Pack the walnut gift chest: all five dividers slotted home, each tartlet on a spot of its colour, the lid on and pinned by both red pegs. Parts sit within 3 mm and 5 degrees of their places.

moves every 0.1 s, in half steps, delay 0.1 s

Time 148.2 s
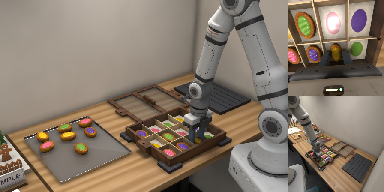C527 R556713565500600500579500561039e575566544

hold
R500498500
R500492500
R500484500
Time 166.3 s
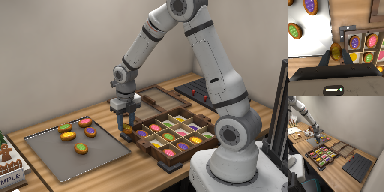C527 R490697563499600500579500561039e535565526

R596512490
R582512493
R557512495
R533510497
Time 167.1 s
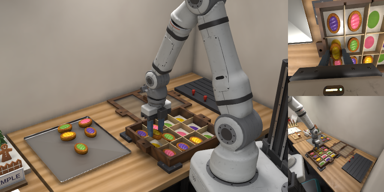C527 R515701560499600500579500561039e546561526

R501512502
R499526503502500499500
R498536501
R499538498
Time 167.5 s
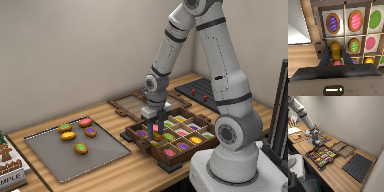C527 R515704560500600501579500561039e544562528

R500534500
R501528502
R500522500
R500514500
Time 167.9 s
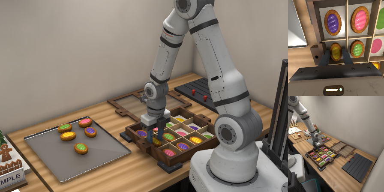C527 R515711560500600501579499561039e539566533

R500506500
hold
R500500500
hold
R500500500500500500507
hold
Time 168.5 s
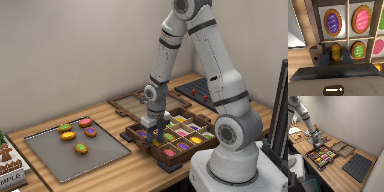C527 R515713560500600501579499561039e537567535

hold
hold
R500498500
R500492500
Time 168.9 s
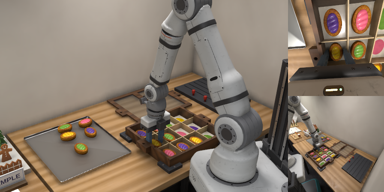C527 R515713560500600501579499561046e537567535

R500484500
R500476500
R502470499
R500464500
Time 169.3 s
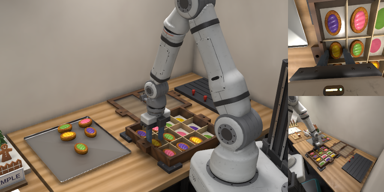C527 R515709560500600501579499561046e539565532

R496460499
R473462497
R447466495500498500505
R423478493
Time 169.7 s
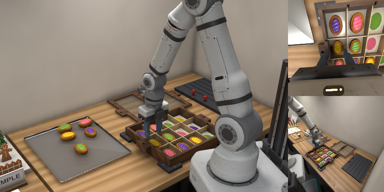C527 R511701560500600501579499561046e544561526

R408488492497498499500
R403496489497496499500
R401500490
R403504489501498502500
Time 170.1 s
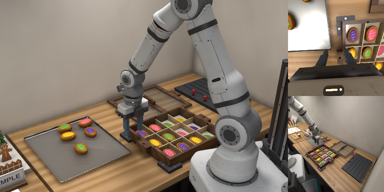C527 R491698558501600501578499563051e536564525

R402506492501498502500
R402508492
R404510491498498501500
R404514491498496501500
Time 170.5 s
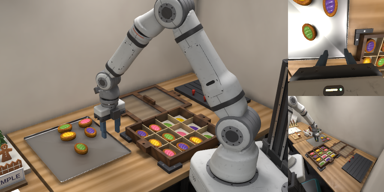C527 R470700556500600501577499564051e524570525

R406516491
R412518490501498502500
R423518493501498502500
R446516496
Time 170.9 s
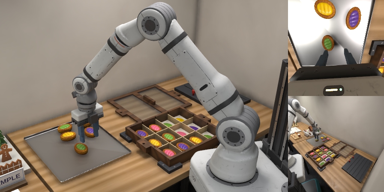C527 R450704555500600500576499565051e511579525

R470514498498498501500
R487508498
hold
hold
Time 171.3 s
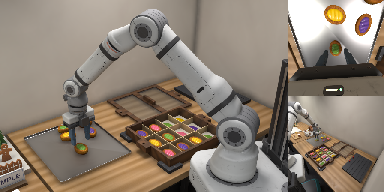C527 R443706554500600500575500566051e506585526

hold
hold
R499514498
R499530498
R499536498
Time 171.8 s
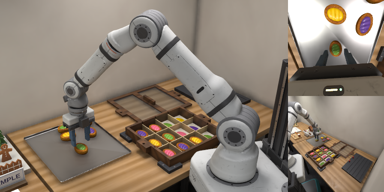C527 R444708554500600500575500566051e505585526

R500532500501500502497
R502524499
R500518500
R500510500500500500497
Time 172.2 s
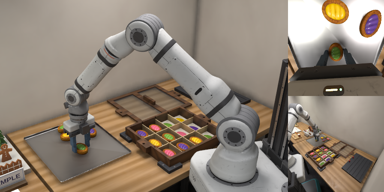C527 R444715554499600500575500566048e503589527

hold
R500500500500500500497
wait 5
R500490500
R500478500
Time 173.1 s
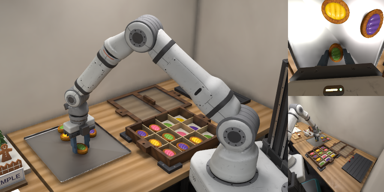C527 R443715554500600500575500566044e502589527

R502464499
R505454502
R523450511
R547452524500502500500
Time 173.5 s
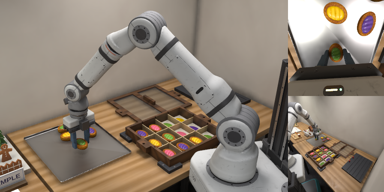C527 R444708554499600500575500566044e505585526

R568460536
R583470545
R591480549501502497500
R591486549
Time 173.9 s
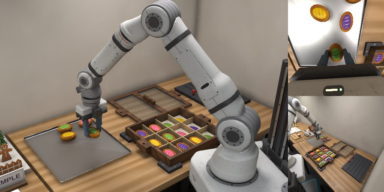C527 R457700561499600500575501566044e516576528

R591490549500502500500
R591492549500502500500
R591494549500502500500
R591498549
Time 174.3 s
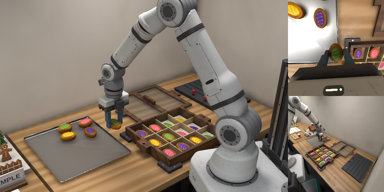C527 R478697572499600500576500564044e528571532

R593500548502502499500
R593500548502504499500
R593502548
R591504549
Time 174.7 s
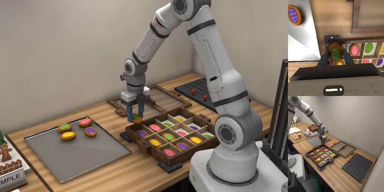C527 R498697582499600501578500563044e538567536

R591506549
R590508547500502500500
R582512546
R571514539501502497500
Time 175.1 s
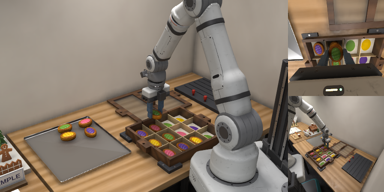C527 R518699592499600500578501562044e547567541

R550512527501502497500
R529510515
R513506508
hold
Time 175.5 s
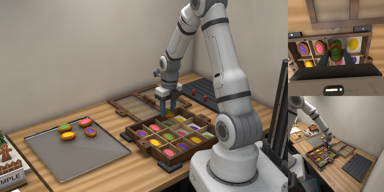C527 R530701598499600501579500561044e552568546

hold
hold
R500514500500502500497
R500528500
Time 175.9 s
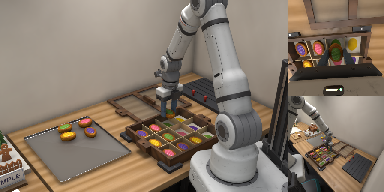C527 R530702599500600501579500561044e552568546

R499538503
R500540500
R500536500
R500530500
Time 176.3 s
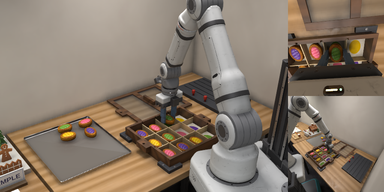C527 R530710599500600501579500561044e550572551

R500522500502500499497
R500516500
hold
hold
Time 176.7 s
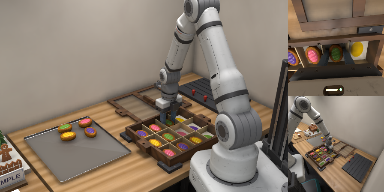C527 R530715599500600501579499561043e548575555

R500500500
hold
R500500500498500501503
hold
R500498500
R500492500
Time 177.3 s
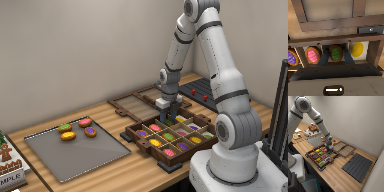C527 R530715599500600501579500561046e548575555

R500484500
R500476500
R500468500
R500464500
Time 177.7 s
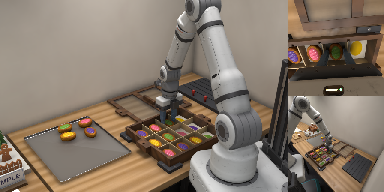C527 R530712599500600501579500561046e549574553

R496460499
R475462494
R447466489500502500505
R423476485
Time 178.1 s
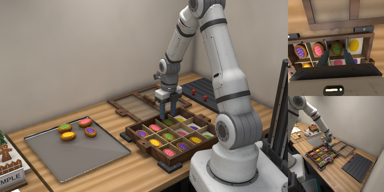C527 R528703598500600501579500561046e550569547

R409486483500504500500
R402494481500504500500
R402496479500504500500
R404498480500504500500
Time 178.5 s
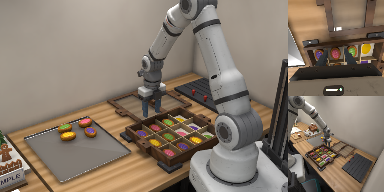C527 R509700595500600501581499559051e542570544

R404500480498504501500
R402504481499504503500
R402506481501504502500
R404506480500504500500
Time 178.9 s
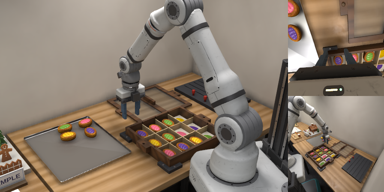C527 R488700591500600500583500556051e531574542

R404508480498504501500
R405510482499504503500
R407512482501504502500
R413514482500504500500
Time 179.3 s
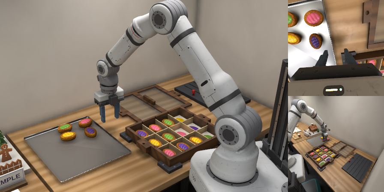C527 R467702587500600500585500553051e520581541

R423518485500504500500
R445516489
R468512494501502502500
R487506498
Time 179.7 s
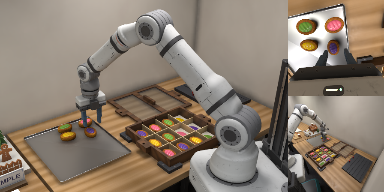C527 R451705584501600500586499551051e510589541

hold
R500498500
hold
hold
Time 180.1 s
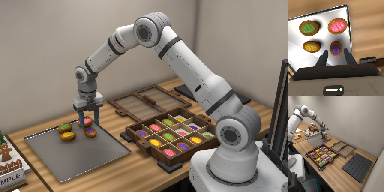C527 R449706584500600501586500551051e509590541

hold
R501512497500498500500
R503526497498494501500
R503530497497494499500
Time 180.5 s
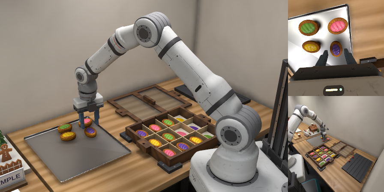C527 R449708583500600500586500552051e509591541

R502528499500496500497
R500522500
R500516500500500500500
R500508500500500500497
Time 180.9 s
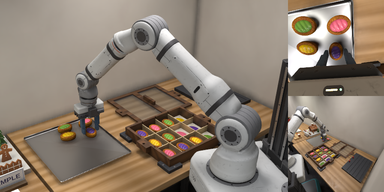C527 R449713583500600500584500554048e507594542

hold
R502500499500500500497
hold
R500500500
